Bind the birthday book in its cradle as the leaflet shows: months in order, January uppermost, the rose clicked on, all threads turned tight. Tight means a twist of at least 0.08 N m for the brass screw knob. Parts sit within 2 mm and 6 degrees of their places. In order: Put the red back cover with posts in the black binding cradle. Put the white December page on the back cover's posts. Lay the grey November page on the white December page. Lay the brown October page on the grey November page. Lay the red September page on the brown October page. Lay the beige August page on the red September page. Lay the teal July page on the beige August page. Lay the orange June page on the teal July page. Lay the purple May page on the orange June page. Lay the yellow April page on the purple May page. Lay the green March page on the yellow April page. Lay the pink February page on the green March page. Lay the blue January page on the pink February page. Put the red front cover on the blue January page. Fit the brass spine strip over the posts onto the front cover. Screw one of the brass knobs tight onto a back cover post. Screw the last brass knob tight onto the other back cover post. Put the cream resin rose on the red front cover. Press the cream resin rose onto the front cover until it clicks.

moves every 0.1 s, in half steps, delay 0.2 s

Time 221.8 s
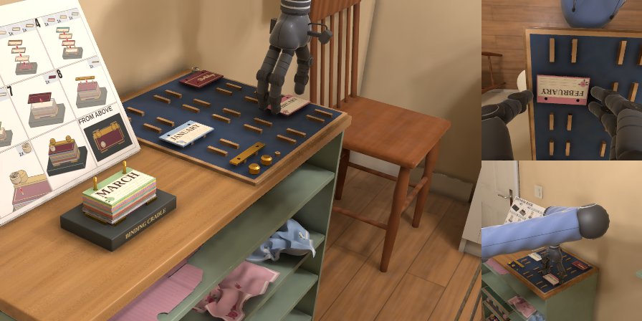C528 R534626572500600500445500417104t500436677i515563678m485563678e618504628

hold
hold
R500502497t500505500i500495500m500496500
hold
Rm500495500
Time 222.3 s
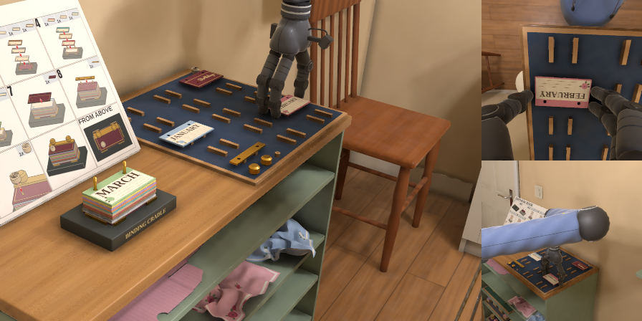C528 R534628572499600499445499417104t500436677i515563678m485563678e619505628

Rt500499500i500495500m500495500
Ri500495500m500495500
Rt500501500i500499500m500499500
Rt500505500i500497500m500497500
Rt500509500i500494500m500494500
Rt500510500i500493500m500493500
Rt500510500i500493501m500493501
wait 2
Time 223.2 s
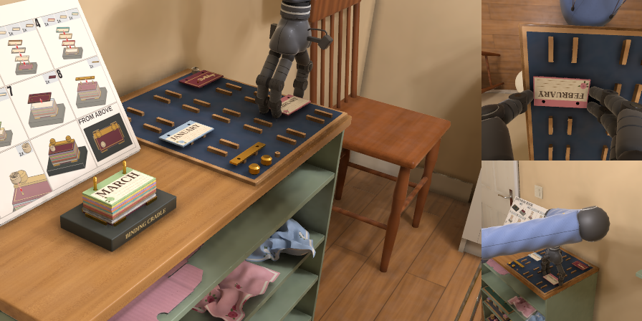C528 R534628572499600499445499416098t500437677i515558677m485558677e618505628

R501488499
R500474494e497482494
R492462479t500510500i500492500m500493500
R484456461t500509500m500492500
R470464438
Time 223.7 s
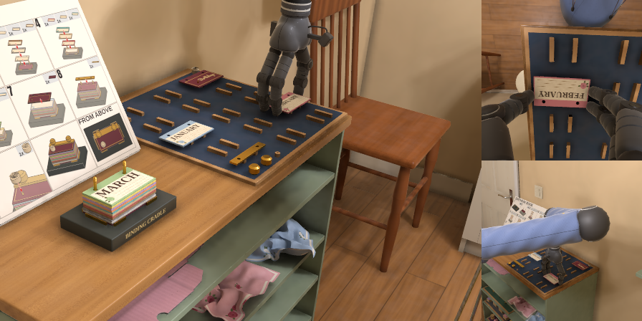C528 R534626572500600499445499417096t500439676i515558678m485558678e619504628

R459476417e418468469
R453484406500498500500e406466461
R454484402e407470457
R455484400e411476455
R454484402e412480451
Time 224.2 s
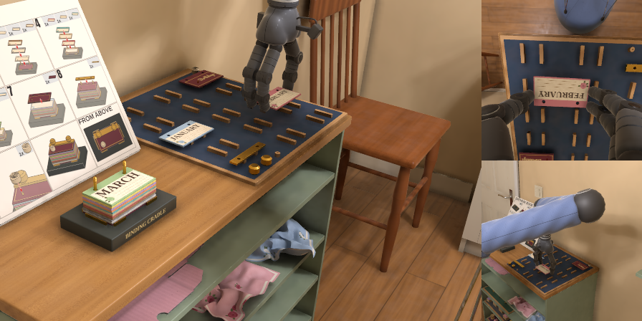C528 R525618555500600501445501416095t500439676i515557678m485557678e601494620

R453482403e415482448
R454482402497498500500e418482445
R454482402e418484439
R452484401e420488439
R452484401e425492437
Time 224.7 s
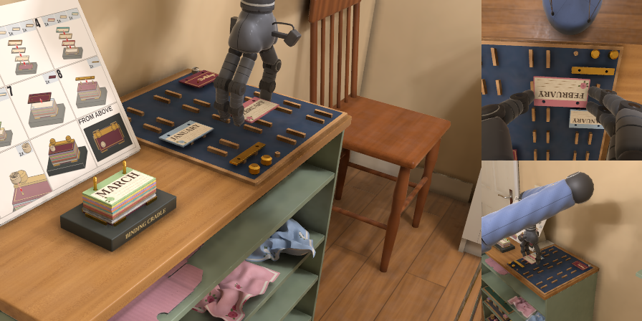C528 R512614529500600501446501416095t500439676i515557678m485557678e575486605

R454484402499498501500e429492436
R454484405e431494433
R454484405e433496431
R453484403e435498428
R450486403499498501500e438498425
